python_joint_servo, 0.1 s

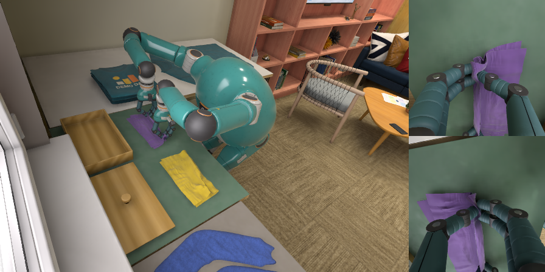R joints 130 69 -81 130 -79 83 88, 404 -118 15, 0 0 -100, -100 -2 0, 0, tips 0 -6 142, 12 8 144, -12 8 144. L joints 135 57 -85 127 -79 81 100, 392 57 16, 1 0 -100, 100 2 1, 0, tips 0 7 142, 12 -8 144, -12 -8 145. Torso joints 242. Base. Camera 725 820 724, -46 -62 -64, -86 49 14
right.servo_j([2.267, 1.201, -1.419, 2.277, -1.386, 1.456, 1.543])
right.gripper.move(0.000)
right.move_thumb(0.000, -0.006, 0.142)
right.move_index(0.012, 0.008, 0.144)
right.move_middle(-0.012, 0.008, 0.144)
left.servo_j([2.365, 0.996, -1.482, 2.221, -1.379, 1.410, 1.743])
left.gripper.move(0.000)
left.move_thumb(0.000, 0.007, 0.142)
left.move_index(0.012, -0.008, 0.144)
left.move_middle(-0.012, -0.008, 0.145)
torso.move(0.242)
base.move(0.000, 0.000, 0.000)

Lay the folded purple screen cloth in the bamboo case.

right.servo_j([2.261, 1.197, -1.422, 2.265, -1.394, 1.455, 1.533])
right.move_thumb(0.000, 0.002, 0.138)
right.move_index(0.012, 0.001, 0.142)
right.move_middle(-0.012, 0.002, 0.142)
left.servo_j([2.361, 0.997, -1.483, 2.209, -1.382, 1.412, 1.731])
left.move_thumb(0.000, 0.000, 0.139)
left.move_index(0.012, 0.000, 0.142)
left.move_middle(-0.012, 0.000, 0.142)
